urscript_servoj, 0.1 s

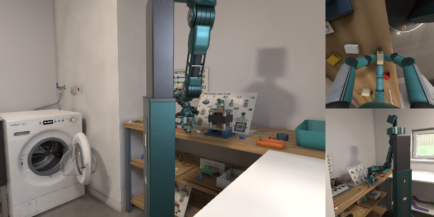R joints -91 12 78 -40 -95 -84, 145 359 24, 0 0 -100, -99 12 0, 24, tips 0 -19 153, 18 10 152, -18 10 152. Torso joints 781. Base. Camera -283 -900 296, 20 97 -10, 98 -20 0
servoj([-1.5879, 0.2101, 1.3625, -0.6967, -1.6611, -1.4636])
rq_move(214)
set_thumb([0.000, -0.019, 0.153])
set_index([0.018, 0.010, 0.152])
set_middle([-0.018, 0.010, 0.152])
set_torso([0.781])
set_base([0.000, 0.000, 0.0000])

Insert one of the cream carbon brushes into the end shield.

rq_move(228)
set_thumb([0.000, -0.014, 0.153])
set_index([0.015, 0.009, 0.152])
set_middle([-0.014, 0.009, 0.152])
set_base([0.000, 0.000, 0.0005])
